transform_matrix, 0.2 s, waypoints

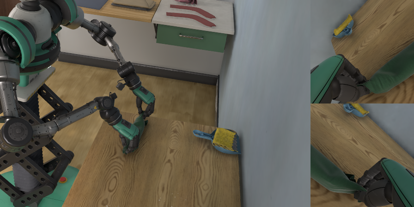R 476 -119 43, 0 0 -100, 100 7 0, 0, tips 15 35 126, 23 51 126, 4 50 127, -12 47 122, -28 49 109. L 485 115 43, -1 0 -100, -99 14 1, 0, tips 14 -38 126, 20 -51 126, 4 -50 126, -12 -47 122, -27 -49 109. Base. Camera 720 -1287 993, -11 84 -53, 98 19 9
right matrix: -0.069 0.998 -0.001 0.476 0.998 0.069 0.005 -0.119 0.005 -0.001 -1.000 0.043; gripper: 0.000; thumb: 0.015 0.035 0.126; index: 0.023 0.051 0.126; middle: 0.004 0.050 0.127; ring: -0.012 0.047 0.122; little: -0.028 0.049 0.109
left matrix: -0.141 -0.990 -0.005 0.485 -0.990 0.141 0.000 0.115 0.001 0.005 -1.000 0.043; gripper: 0.000; thumb: 0.014 -0.038 0.126; index: 0.020 -0.051 0.126; middle: 0.004 -0.050 0.126; ring: -0.012 -0.047 0.122; little: -0.027 -0.049 0.109
base: 0.000 0.000 0.000

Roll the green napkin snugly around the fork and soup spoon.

right matrix: -0.069 0.998 0.003 0.495 0.998 0.069 0.006 -0.119 0.006 0.004 -1.000 0.029; thumb: 0.016 0.056 0.118; index: 0.020 0.039 0.121; middle: 0.004 0.043 0.123; little: -0.027 0.049 0.109
left matrix: -0.140 -0.990 -0.002 0.505 -0.990 0.140 -0.001 0.115 0.001 0.001 -1.000 0.028; thumb: 0.017 -0.058 0.119; index: 0.020 -0.040 0.122; middle: 0.004 -0.046 0.124; little: -0.027 -0.050 0.109
